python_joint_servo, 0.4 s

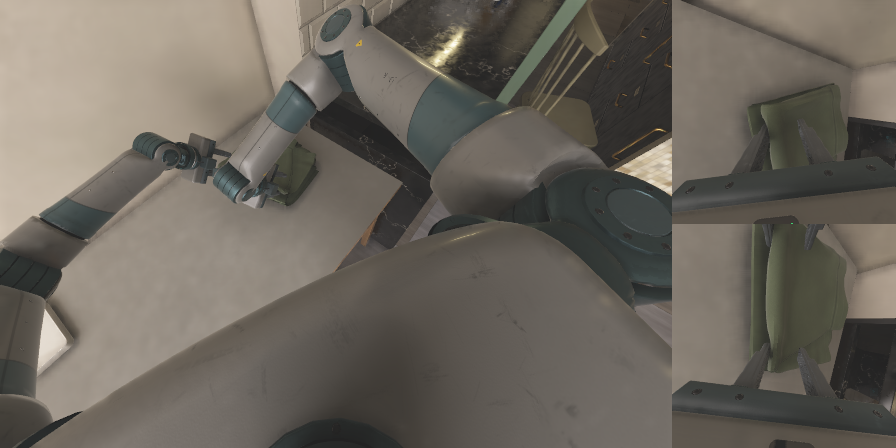R joints 86 6 -121 105 -124 91 -107, 581 -62 72, 45 -36 -81, 45 -70 56, 51. L joints 61 30 -76 86 62 -53 93, 730 56 69, 36 -43 -82, 50 -65 57, 51. Torso joints 695. Base. Head -28 65. Camera 110 -27 688, 37 -20 -91, -46 -89 0
right.servo_j([1.502, 0.113, -2.109, 1.837, -2.171, 1.581, -1.869])
right.gripper.move(0.051)
left.servo_j([1.059, 0.515, -1.329, 1.506, 1.077, -0.916, 1.631])
left.gripper.move(0.051)
torso.move(0.695)
base.move(0.000, 0.000, 0.000)
head.move(-0.481, 1.131)

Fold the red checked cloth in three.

right.servo_j([1.492, 0.065, -2.095, 1.842, -2.151, 1.617, -1.831])
left.servo_j([1.045, 0.579, -1.324, 1.585, 1.072, -0.920, 1.648])
left.gripper.move(0.052)
